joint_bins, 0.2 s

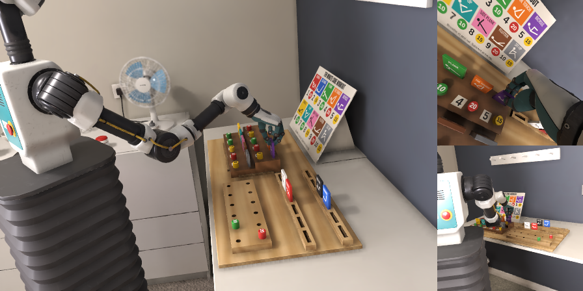R joints 41 4 68 -19 -78 35, 632 -332 1016, 1 -1 -100, 79 -62 2, 4, tips 15 38 125, 23 57 125, 6 57 125, -10 43 56, -22 42 51. Torso joints 457. Base. Camera -342 -1178 1574, 60 70 -39, 72 -68 -12

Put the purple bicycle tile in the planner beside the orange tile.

128 128 128 128 128 128 0 128 128 128 128 128 128 128 128 128 128 128 128 128 128 128 128 128 128 128
